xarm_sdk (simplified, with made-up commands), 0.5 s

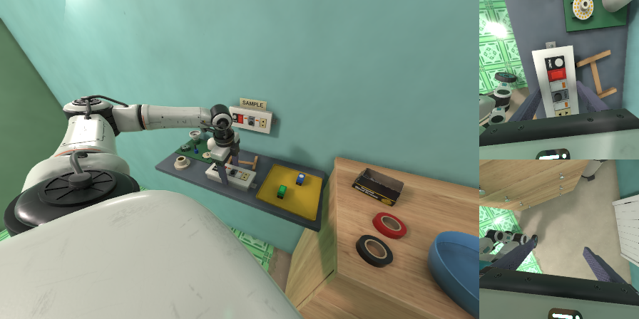R 307 -523 1064, 0 0 -100, 0 -100 0, 128. L 383 480 895, 14 7 -99, 87 47 16, 87. Base. Head 53 38. Camera 122 69 1343, 47 63 -61, 80 -60 0
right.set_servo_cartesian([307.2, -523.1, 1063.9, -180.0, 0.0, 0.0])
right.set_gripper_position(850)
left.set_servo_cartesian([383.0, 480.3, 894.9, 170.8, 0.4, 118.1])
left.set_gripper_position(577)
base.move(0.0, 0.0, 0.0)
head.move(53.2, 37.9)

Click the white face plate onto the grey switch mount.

right.set_servo_cartesian([307.3, -523.0, 1063.8, -180.0, 0.0, 0.0])
left.set_servo_cartesian([383.1, 480.3, 894.9, 170.8, 0.3, 118.1])
left.set_gripper_position(716)
base.move(-0.1, 0.0, 0.0)
head.move(53.1, 38.0)
